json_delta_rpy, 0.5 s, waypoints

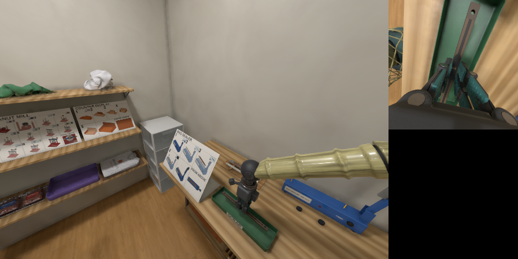R 607 43 71, -1 -1 -100, 94 -34 0, 16. Camera 130 46 687, 78 45 -43, 50 -87 0

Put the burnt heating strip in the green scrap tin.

{"arm": {"position": {"x": 0.2, "y": -0.4, "z": -15.6}, "rotation": {"roll": 0.0, "pitch": -0.1, "yaw": 0.0}, "grip": 0.08}}
